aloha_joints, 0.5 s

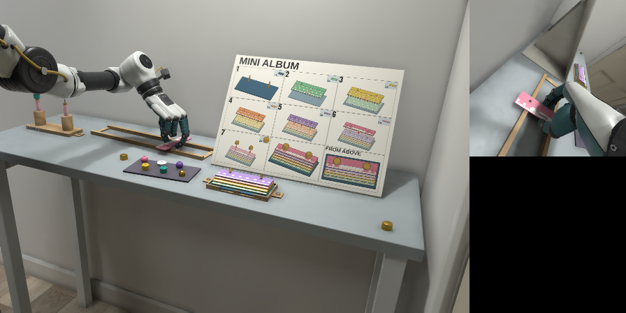R joints 38 4 46 -34 -86 95, 545 -377 22, 0 0 -100, -8 -100 0, 26, tips 15 25 124, 23 66 126, 7 66 125, -10 40 59, -21 39 54. Torso joints 416. Base. Camera -365 -920 390, 87 34 -36, 38 -92 4
[0.664, 0.070, 0.802, -0.590, -1.496, 1.663, 0.27, 0.015, 0.025, 0.124, 0.023, 0.066, 0.126, 0.007, 0.066, 0.125, -0.010, 0.040, 0.059, -0.021, 0.039, 0.054, 0.416, 0.000, 0.000, 0.000]

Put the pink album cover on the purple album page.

[0.404, 0.267, 1.340, -0.334, -1.465, 1.132, 0.12, 0.016, 0.039, 0.121, 0.023, 0.060, 0.124, 0.006, 0.059, 0.123, -0.010, 0.041, 0.057, -0.021, 0.040, 0.052, 0.416, 0.000, 0.000, 0.000]
